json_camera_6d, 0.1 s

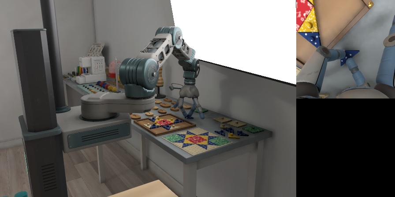R 214 81 1427, -3 98 21, 88 -7 47, 10, tips 0 -14 157, 121 0 141, 0 15 157, -121 0 141. Base. Camera 465, -3 -97 -24
{"arm": {"position": [0.214, 0.081, 1.427], "rotation": [-0.477, -0.199, 0.856, 0.879, -0.075, 0.472], "gripper": 0.010, "thumb": [0.000, -0.014, 0.157], "index": [0.121, 0.000, 0.141], "middle": [0.000, 0.015, 0.157], "ring": [-0.121, 0.000, 0.141]}, "base": [0.000, 0.000, 0.000]}

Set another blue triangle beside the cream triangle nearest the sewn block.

{"arm": {"position": [0.210, 0.063, 1.418], "rotation": [-0.477, -0.199, 0.856, 0.879, -0.075, 0.472], "gripper": 0.008, "thumb": [0.000, -0.013, 0.157], "index": [0.121, 0.000, 0.141], "middle": [0.000, 0.014, 0.156], "ring": [-0.120, 0.000, 0.141]}, "base": [0.000, 0.000, 0.000]}
